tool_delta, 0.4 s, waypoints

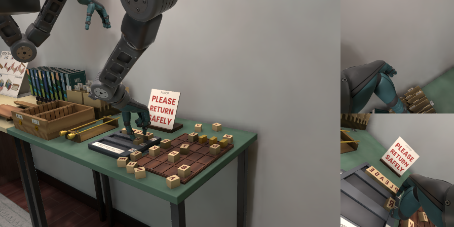R -130 378 962, 11 99 -8, 63 0 78, 23, tips 15 20 124, 15 74 125, 7 44 73, -10 40 65. L -321 24 1380, 0 100 0, -63 0 -78, 96, tips 15 12 123, 21 -106 124, 4 -106 125, -13 -107 122. Camera 1235, -2 31 95, 100 6 0

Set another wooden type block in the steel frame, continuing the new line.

R398613509501512506501t500500500i500500500m500500501r500500500 L500500500
